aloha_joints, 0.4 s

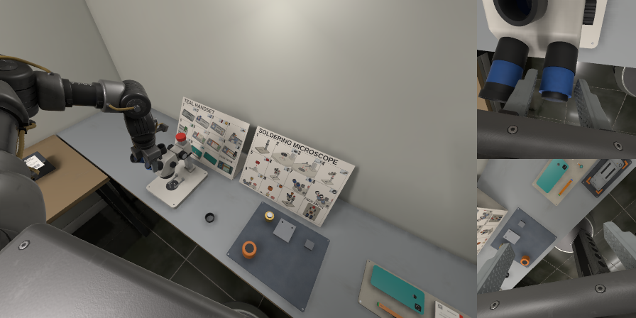R joints 159 52 -137 121 -83 38 -166, 390 -410 1369, 0 0 -100, -77 -64 0, 110. L joints 101 58 -125 100 -71 -7 -74, 464 505 1058, -1 19 -98, -41 -89 -17, 46. Torso joints 933. Base. Head 20 48. Camera 124 27 1627, 63 23 -74, 34 -94 0
[1.759, 1.004, -2.187, 1.738, -1.239, -0.114, -1.283, 0.42, 2.767, 0.901, -2.399, 2.106, -1.445, 0.658, -2.892, 1.00, 0.933, 0.000, 0.000, 0.000, 0.352, 0.839]

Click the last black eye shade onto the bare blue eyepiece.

[1.877, 1.088, -2.202, 1.891, -1.326, -0.108, -1.224, 0.42, 2.771, 0.901, -2.399, 2.106, -1.448, 0.661, -2.893, 1.00, 0.932, 0.000, 0.000, 0.000, 0.352, 0.839]
